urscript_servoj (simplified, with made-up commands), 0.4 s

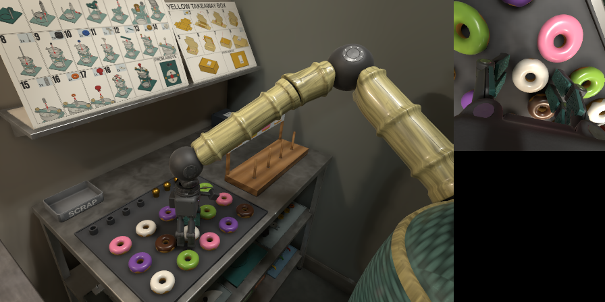R joints 121 3 60 102 -61 -60 26, 610 195 27, -1 0 -100, -84 55 1, 74. Torso joints 455. Base. Camera 30 417 647, 75 -44 -49, -48 -87 4
servoj([2.1064, 0.0610, 1.0526, 1.7868, -1.0667, -1.0504, 0.4532])
rq_move(86)
set_torso([0.455])
set_base([0.000, 0.000, 0.0000])

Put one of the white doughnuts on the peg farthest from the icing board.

servoj([2.1064, 0.0617, 1.0519, 1.7883, -1.0674, -1.0487, 0.4538])
rq_move(145)
set_base([0.000, 0.000, -0.0003])
